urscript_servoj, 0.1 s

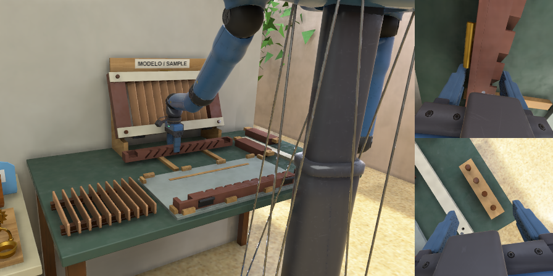R joints 38 -7 128 19 -95 -32, 420 -389 181, 52 0 -85, 0 -100 0, 94. L joints 14 38 42 0 -80 -82, 621 355 31, 0 0 -100, -92 -38 1, 58. Torso joints 776. Base. Camera -903 494 558, 94 -19 -30, -18 -98 5
servoj([0.6615, -0.1283, 2.2301, 0.3282, -1.6499, -0.5624]) # right
rq_move(0) # right
servoj([0.2530, 0.6673, 0.7294, 0.0005, -1.4015, -1.4289]) # left
rq_move(96) # left
set_torso([0.776])
set_base([0.000, 0.000, 0.0000])

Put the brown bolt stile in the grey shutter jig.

servoj([0.2533, 0.6655, 0.7321, 0.0004, -1.4016, -1.4291]) # left
rq_move(190) # left
